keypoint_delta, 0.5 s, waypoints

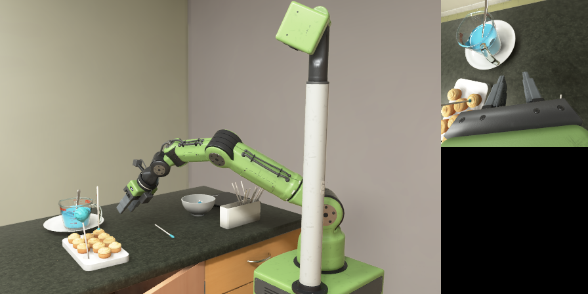R -316 446 1471, -59 74 32, 59 12 80, 36. Camera 527, 0 16 99, 100 -1 0

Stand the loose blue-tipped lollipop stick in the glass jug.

R526489552592560474618551449
